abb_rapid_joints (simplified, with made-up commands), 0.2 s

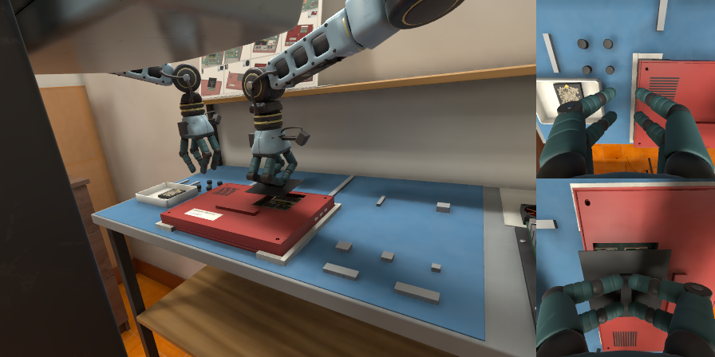R joints 73 -6 -107 76 -103 72 86, 378 104 860, 0 0 -100, -100 0 0, 4, tips 19 -10 107, 19 11 107, -19 11 108, -19 -10 107. L joints 60 78 -86 116 -107 71 -49, 381 335 896, 0 0 -100, 0 -100 0, 23, tips 19 20 131, 19 -20 131, -19 -20 131, -19 19 131. Torso joints 779. Base. Camera -114 -250 1073, 76 57 -30, 57 -81 -11
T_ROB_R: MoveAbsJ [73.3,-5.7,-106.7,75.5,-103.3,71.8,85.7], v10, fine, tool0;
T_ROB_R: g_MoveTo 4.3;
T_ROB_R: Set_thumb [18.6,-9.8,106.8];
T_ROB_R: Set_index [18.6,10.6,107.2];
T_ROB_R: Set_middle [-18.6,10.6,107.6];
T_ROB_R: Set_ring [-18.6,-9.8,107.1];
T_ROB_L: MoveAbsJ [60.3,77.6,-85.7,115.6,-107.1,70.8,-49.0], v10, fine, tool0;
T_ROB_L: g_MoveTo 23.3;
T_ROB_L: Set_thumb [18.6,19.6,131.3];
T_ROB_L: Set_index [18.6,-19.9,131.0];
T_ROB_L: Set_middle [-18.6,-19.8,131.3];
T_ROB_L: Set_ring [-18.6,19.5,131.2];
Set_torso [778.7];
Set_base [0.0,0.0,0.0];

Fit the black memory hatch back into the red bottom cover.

T_ROB_R: MoveAbsJ [71.8,-4.5,-107.5,75.2,-104.2,69.4,84.8], v30, fine, tool0;
T_ROB_R: g_MoveTo 0.0;
T_ROB_R: Set_thumb [18.6,2.2,96.8];
T_ROB_R: Set_index [18.6,-8.5,88.7];
T_ROB_R: Set_middle [-18.6,-9.4,87.4];
T_ROB_R: Set_ring [-18.6,9.2,88.8];
T_ROB_L: MoveAbsJ [60.3,77.5,-85.7,115.6,-107.2,70.8,-48.9], v10, fine, tool0;
T_ROB_L: Set_thumb [18.6,19.8,131.4];
T_ROB_L: Set_index [18.6,-19.6,131.2];
T_ROB_L: Set_middle [-18.6,-19.8,131.5];
T_ROB_L: Set_ring [-18.6,19.8,131.3];
Set_base [-0.1,0.0,0.0];
